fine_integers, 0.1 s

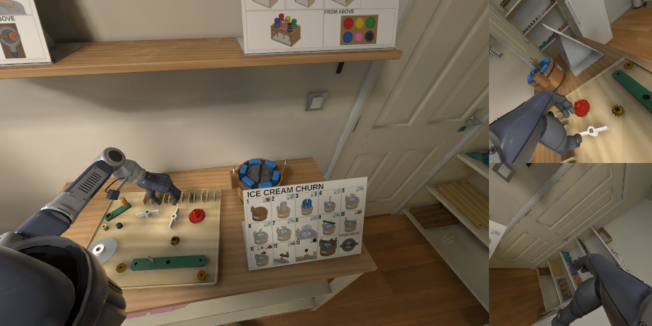R 357 -400 1280, 26 -33 -91, 89 -29 36, 96, tips 15 -12 123, 21 106 124, 4 106 125, -13 107 122, -28 104 102. L 440 422 988, 0 0 -100, -39 92 0, 40, tips 15 -19 125, 24 -74 125, 6 -74 125, -10 -40 66, -21 -39 59. Base. Camera 111 23 1598, 69 20 -69, 28 -96 0
35698,-40048,128003,22301,15377,379,9600,1494,-1203,12306,2111,10564,12424,395,10632,12533,-1254,10668,12163,-2815,10435,10223,43970,42193,98836,-6281,30771,-48,3977,1462,-1932,12465,2406,-7420,12529,622,-7398,12503,-1004,-4024,6598,-2128,-3857,5919,0,0,0

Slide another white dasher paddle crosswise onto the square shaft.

35704,-40079,127970,22302,15380,372,9600,1492,-1200,12307,2112,10562,12425,393,10631,12533,-1256,10665,12164,-2816,10434,10224,43853,42261,94067,-6149,30809,-50,3998,1474,-1909,12466,2404,-7425,12527,620,-7404,12499,-1007,-4028,6616,-2061,-3866,5843,3,-6,-1
